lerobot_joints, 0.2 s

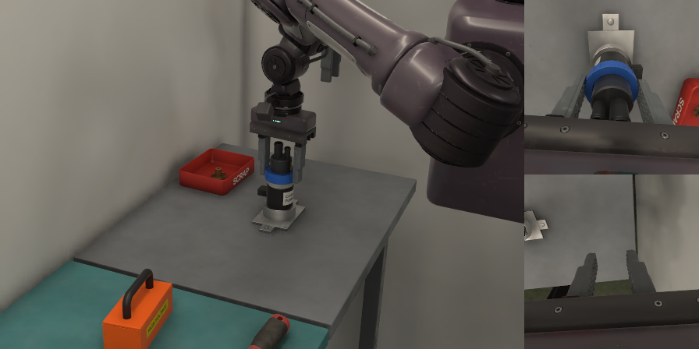R joints -20 134 16 109 -66 35 131, 443 -367 221, 0 0 -100, 0 -100 0, 34. L joints 113 -16 -120 76 -59 30 -89, 444 -133 93, 0 0 -100, 100 -7 0, 57. Torso joints 744. Base. Camera -57 1058 668, 38 -83 -41, -91 -42 3
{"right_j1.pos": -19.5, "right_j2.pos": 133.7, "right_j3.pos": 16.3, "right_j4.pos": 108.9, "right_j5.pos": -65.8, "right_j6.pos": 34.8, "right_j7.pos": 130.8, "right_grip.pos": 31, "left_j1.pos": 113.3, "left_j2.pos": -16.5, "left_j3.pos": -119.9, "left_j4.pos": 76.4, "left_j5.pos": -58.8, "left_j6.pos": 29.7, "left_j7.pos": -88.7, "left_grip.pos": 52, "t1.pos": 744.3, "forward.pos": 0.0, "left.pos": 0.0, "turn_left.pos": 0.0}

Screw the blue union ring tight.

{"right_j1.pos": -19.5, "right_j2.pos": 133.7, "right_j3.pos": 16.3, "right_j4.pos": 108.9, "right_j5.pos": -65.9, "right_j6.pos": 34.9, "right_j7.pos": 130.7, "right_grip.pos": 31, "left_j1.pos": 113.1, "left_j2.pos": -16.5, "left_j3.pos": -119.8, "left_j4.pos": 76.1, "left_j5.pos": -59.0, "left_j6.pos": 29.8, "left_j7.pos": -90.9, "left_grip.pos": 73, "t1.pos": 743.9, "forward.pos": 0.0, "left.pos": 0.0, "turn_left.pos": 0.0}
